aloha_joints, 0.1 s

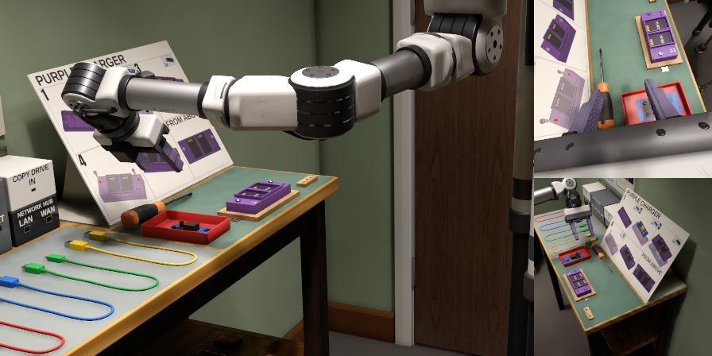R joints -61 84 85 73 53 98 90, 749 109 115, -25 -66 -71, -95 31 5, 60. Torso joints 614. Camera 293 1515 518, 18 -94 -29, -98 -18 -5
[-1.062, 1.462, 1.478, 1.279, 0.924, 1.719, 1.575, 0.54, 0.614]

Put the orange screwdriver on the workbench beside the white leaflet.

[-1.114, 1.470, 1.465, 1.340, 0.901, 1.734, 1.547, 0.54, 0.614]
